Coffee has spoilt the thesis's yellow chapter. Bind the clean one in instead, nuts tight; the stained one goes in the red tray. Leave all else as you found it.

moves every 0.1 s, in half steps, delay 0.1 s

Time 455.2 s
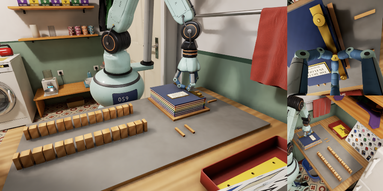C523 R549573429500600500586500449015t500485632i514507632m487507632e502441453

R501500502500600500500t500508495i488494492m511492492
R501500502500580500500m510491491
R500500500500558500500t500509494i486496491m511489490
R500500500500550500500t500510493i484495489m512488488
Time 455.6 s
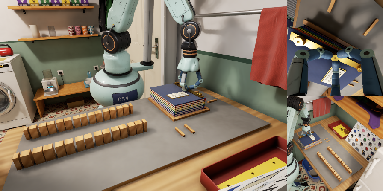C523 R549573429500600500534500406015t500485632i514505632m488509632e502441453

R500500500500544500500t500512492i482495488m514486487
R500500500500534500500i481495487m514486486
R500500500500522500500
R500500500500516500500m514485486
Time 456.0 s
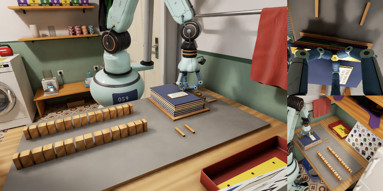C523 R549573429500600500503500400015t500485632i514505631m488509632e502441453

R500500500500516500500
R500500500500498500500
hold
hold
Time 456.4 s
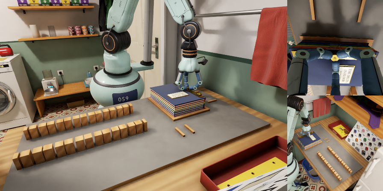C523 R549573429500600500496500400014t500485632i514505631m488509632e502441453

hold
Rt500513491i482496487m514485485
R500500500500502500500
R500500500500518500500
R500500500500536500500
R500500500500544500500i481496487m514484485
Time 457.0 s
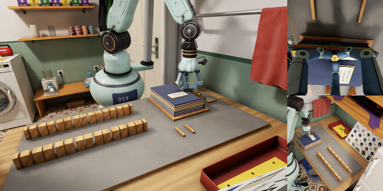C523 R549573429500600500492500400014t500485632i514505631m488509632e502441453

R500500500500542500500
R500500500500484500500
Ri480499487m513481485
hold
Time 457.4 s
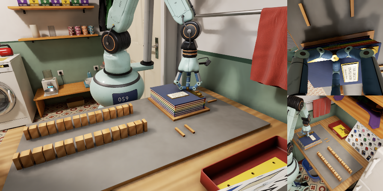C523 R549573429500600500478500403015t500485632i514505632m488510632e502441453

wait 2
Rt500507495i490497494m509490492
Rt500501500i499500500m501499500
Rt500498500i502501500m499501500
Rt500496500i503502500m496502500
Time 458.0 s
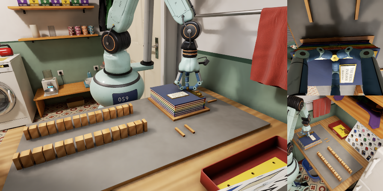C523 R549573429500600500484500401015t500484632i514505632m487509632e502441453

Rt500493500i505504500m494503500
Rt500493500i506506500m493502500
Rt500496500i504504500m495501500
Rt500499500i501503500m498500500
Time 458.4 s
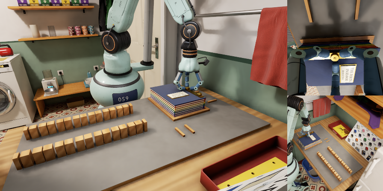C523 R549573429500600500483500401029t500477632i520510632m481512632e502441453

R500492500i500501501
R500474500
R498462505500488500500
R494464513500464500500
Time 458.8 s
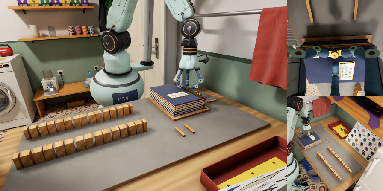C523 R549569429500600500484500401031t500476632i520511633m480512632e500439454

R492474518500438500500
R490484519500416500500
R490492519500402500500
R491498521501398502500
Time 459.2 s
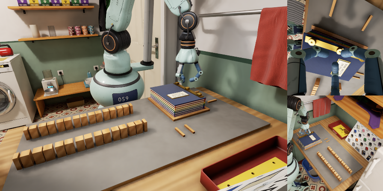C523 R547564433500600500535500406031t500476632i520511633m480512632e495436457

R490500523501398502500
R490500523500398500500
R488500524500400500500
R488500524500398500500
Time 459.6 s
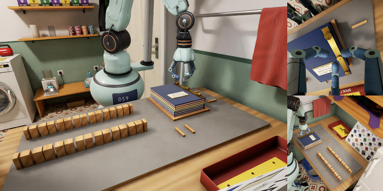C523 R545564438500600499591500458031t500476632i520511633m480512632e493435460

R488500524500398500500
R490500523500398500500
R490500523501398502500
R490500523501404502500
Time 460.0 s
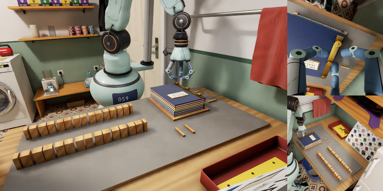C523 R542564444500600499594500533031t500476632i520511633m480512632e491434462

R491500521500418500500
R493500514500438500500
R497500508500462500500
R499500503500484500500
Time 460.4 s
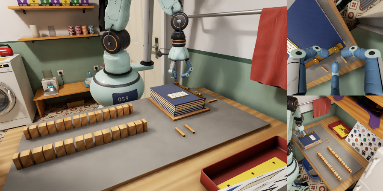C523 R541564447500600499563500577031t500476632i520511633m480512632e490433463

hold
hold
R498514501
R499528503
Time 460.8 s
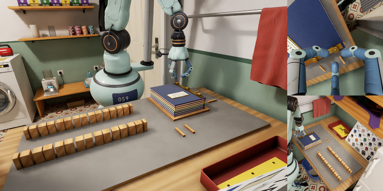C523 R541564448500600499560500580031t500476632i520511633m480512632e489433463

R501530502
R500528500
R500524500
R500520500
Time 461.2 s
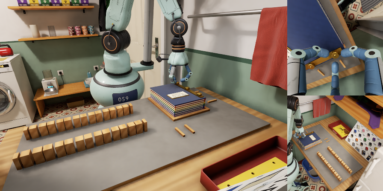C523 R540571448500600500560500580031t500476632i520511633m480512632e494435461

R500510500
R500504500
hold
Rt500505501i495498500m504498501
hold
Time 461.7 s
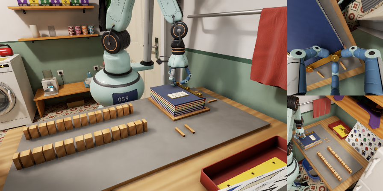C523 R540573448500600499560500580031t500476632i520511633m480512632e497436460

Rt500505500i495498500m504497500
Rt500504500i495497500m504497500
Rt500504500i496497500m504497500
Rt500504500i496497500m502499500
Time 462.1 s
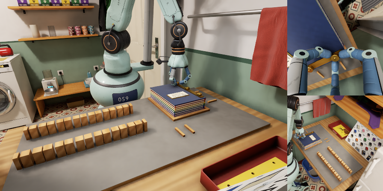C523 R541573448500600499560500580020t500482633i515509633m484509633e497436460

Rt500501499i497498498m504498498
Rt500506495i490494492m511494492
Rt500511491i484491486m517490486
Rt500512491i482490485m518489485
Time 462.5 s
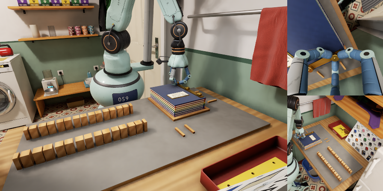C523 R541573448500600499560500580015t500484632i513507632m486508632e497436460

hold
hold
R499498498500542500500t500512492
R499498498500586500500m519490485
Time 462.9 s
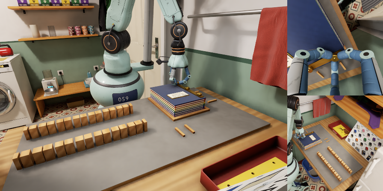C523 R541573448500600499563500578014t500485632i512508632m486507632e497436460

R499498498500604500500
R499500498502606499500
R499500498502604499500
R499498498500604500500
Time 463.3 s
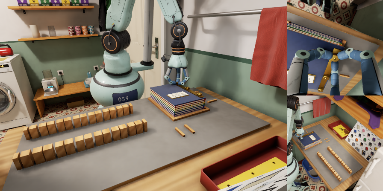C523 R541573448500600500599500513014t500485632i512508632m486507632e497436460

R499500498501606502500
R499500498500604500500
R497500499500602500500
R497500499500600500500
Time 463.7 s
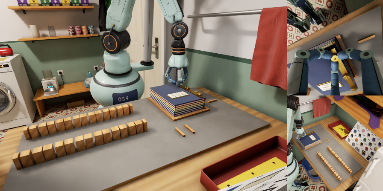C523 R541573448500600500580500439014t500485632i512508632m486507632e497436460

R497500499500580500500
R497500499500560500500
R500500500500550500500
R500500500500546500500
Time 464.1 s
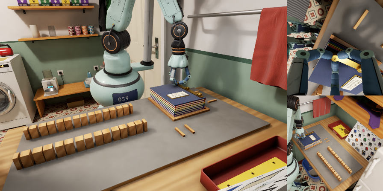C523 R541573448500600500536500407014t500485632i513508632m486508632e497436460

R498500501500546500500
R498500501500548500500
R498500501500548500500
R498500501500546500500
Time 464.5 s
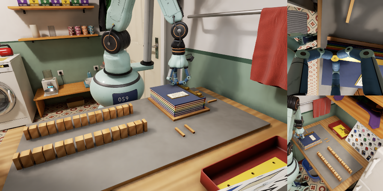C523 R541573448500600500501500400015t500485632i514505632m488510632e497436460

R498500501500546500500i480494485m516487485
R500500500500546500500
R500500500500548500500i478496485m514484485
R500500500500546500500
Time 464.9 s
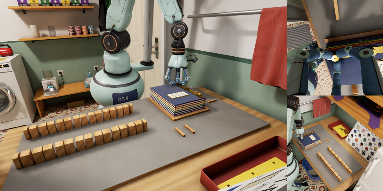C523 R541573448500600500467500406015t500485632i515502632m490512632e497436460

R498500501500532500500i477499485m513482485
R498500501500522500500m512480485
R498500501502516499500
R498498501502516499500i477502485m511478485
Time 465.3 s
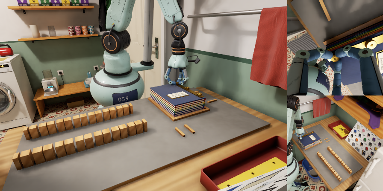C523 R541573448500600500447500415015t500485632i515500632m490514632e497436460

R500500500500498500500
Rt500512491i477504485m510477484
hold
Ri477505486m511476484
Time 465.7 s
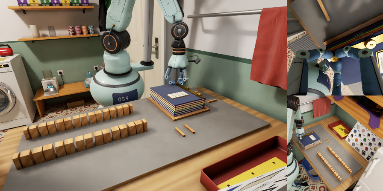C523 R541573447500600500446500416015t500485632i514501632m489513632e497436460

hold
Rt500510493i481504489m509479487
Rt500504497i492501496m505494496
Rt500499500i501500500m500501500
Rt500497500i503501500m498502500
Rt500495500i505502500m495502500
Rt500491500i508508500m490502500
Rt500494500i506509500m492499500
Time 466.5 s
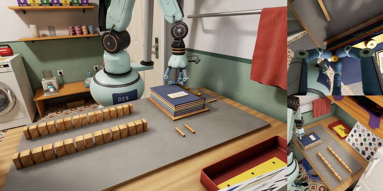C523 R541573448500600500446500416020t500482632i516502632m488515632e497436460

Ri503508501m494498501
Rm497497501
hold
R500498500i500502501
